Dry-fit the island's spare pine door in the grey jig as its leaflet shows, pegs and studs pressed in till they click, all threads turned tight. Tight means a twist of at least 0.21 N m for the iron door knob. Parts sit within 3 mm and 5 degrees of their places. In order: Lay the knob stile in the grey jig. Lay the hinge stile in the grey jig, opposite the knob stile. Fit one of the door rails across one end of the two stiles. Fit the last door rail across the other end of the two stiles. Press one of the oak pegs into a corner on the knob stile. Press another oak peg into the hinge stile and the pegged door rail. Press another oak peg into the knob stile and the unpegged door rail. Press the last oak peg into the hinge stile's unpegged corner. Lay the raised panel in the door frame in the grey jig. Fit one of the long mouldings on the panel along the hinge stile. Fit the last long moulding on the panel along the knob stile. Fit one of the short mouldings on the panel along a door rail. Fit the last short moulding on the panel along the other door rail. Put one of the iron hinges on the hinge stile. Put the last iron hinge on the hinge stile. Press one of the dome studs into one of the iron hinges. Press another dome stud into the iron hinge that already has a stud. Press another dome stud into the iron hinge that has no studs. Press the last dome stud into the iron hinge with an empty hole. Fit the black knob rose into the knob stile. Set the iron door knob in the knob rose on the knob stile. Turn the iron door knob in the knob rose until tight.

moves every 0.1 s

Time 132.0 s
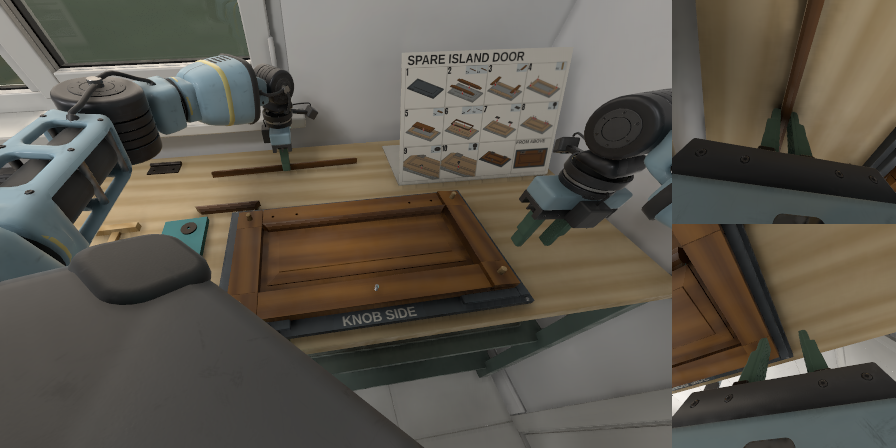C549 R587593320500600501600500503041e599540245 L466610400499600500515500401011e422544337 E534549

R459509527501494500466e466504527
R467508522501495500500
R473507519501496500500
R479509514500497500500
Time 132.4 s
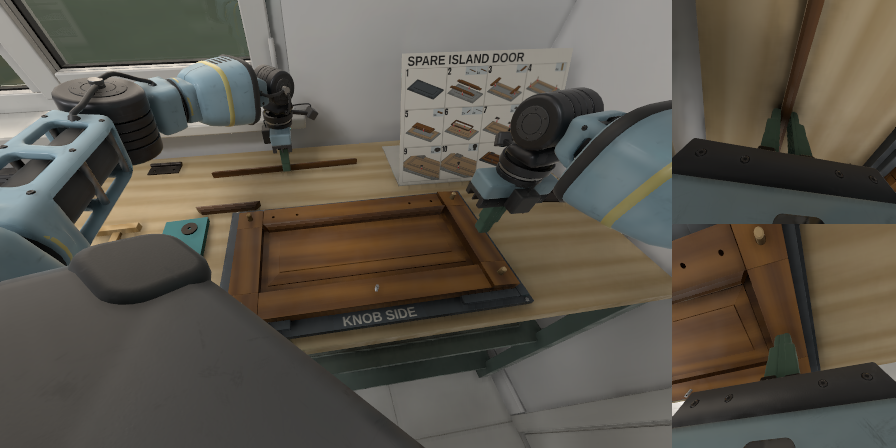C549 R569597331500600501599500512000e585542255 L466611400500600500515500401011e422544337 E534549

R485509510500498500500
R493506505
hold
hold
hold
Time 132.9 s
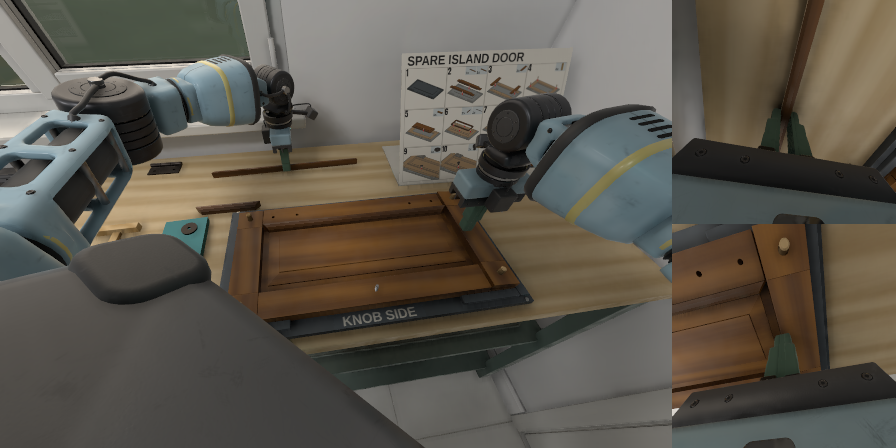C549 R565599334500600501599500514000e580543258 L466611400500600500515500401011e422544337 E534549

hold
R500501500
R500504500
R500506500
R500506500
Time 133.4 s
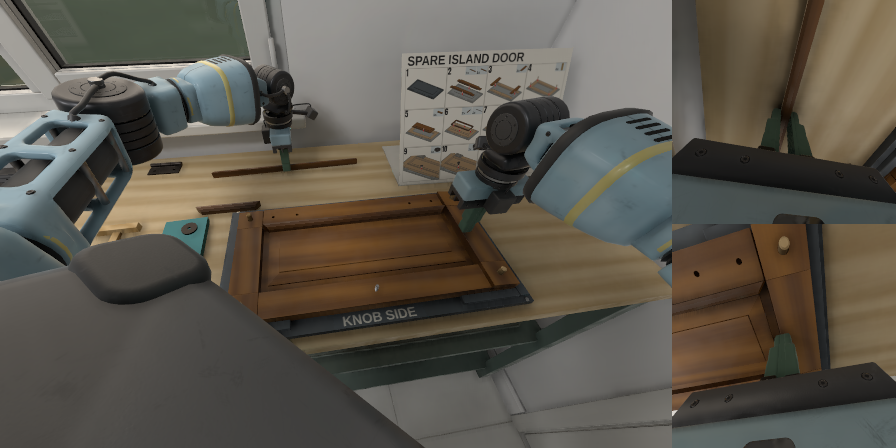C549 R565601334500600501599500514000e581544258 L467611400500600500515500401011e422544337 E534549

R500505500
R500504500
R500503500
R500502500
R501502500
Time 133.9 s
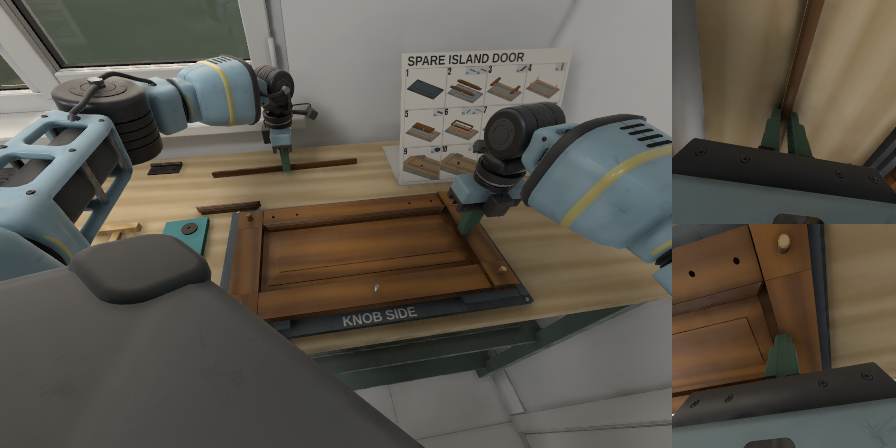C549 R565602334500600501599500514000e581545258 L467611400500600500515500401011e423544338 E534549

R501503500
R502503500
hold
R503503500
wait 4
R504503501
R505503501
